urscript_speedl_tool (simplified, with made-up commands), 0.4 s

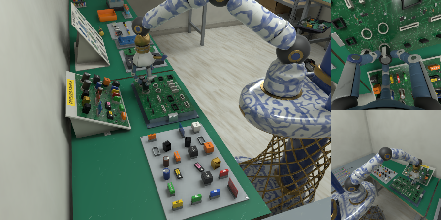R -104 607 989, 0 100 -1, -50 -1 -87, 25, tips 0 -21 146, 17 10 146, -18 10 146. Base. Camera 697, -1 62 79, 100 2 0

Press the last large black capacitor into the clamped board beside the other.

speedl(in_tool([-0.009, -0.008, 0.019, 0.02, 0.00, -0.03]), a=5)
rq_move(237)
set_thumb([0.000, 0.000, 0.000])
set_index([0.000, 0.000, 0.000])
set_middle([0.000, 0.000, 0.000])
set_base([0.000, 0.000, 0.000])
